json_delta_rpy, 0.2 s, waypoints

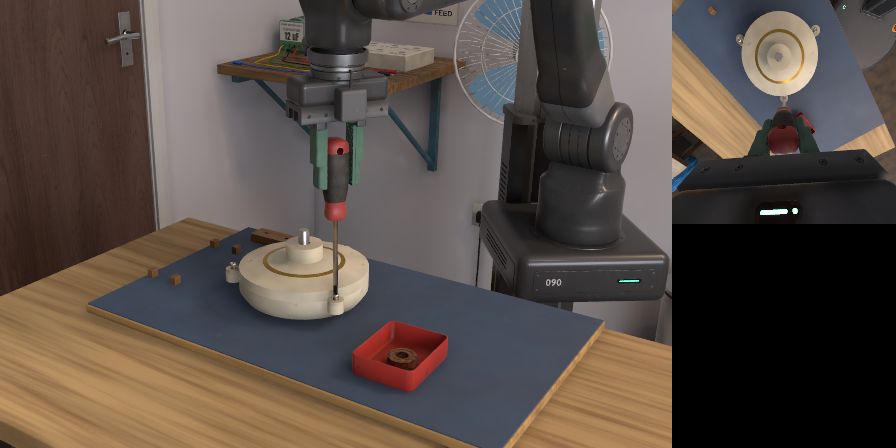R 464 -454 218, -1 0 -100, -37 93 0, 31. Camera 1434 -517 529, -93 6 -36, 6 100 1

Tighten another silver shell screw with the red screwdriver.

{"arm": {"position": {"x": -0.2, "y": 1.5, "z": -2.9}, "rotation": {"roll": 0.0, "pitch": 0.1, "yaw": -28.5}, "grip": 0.20}}
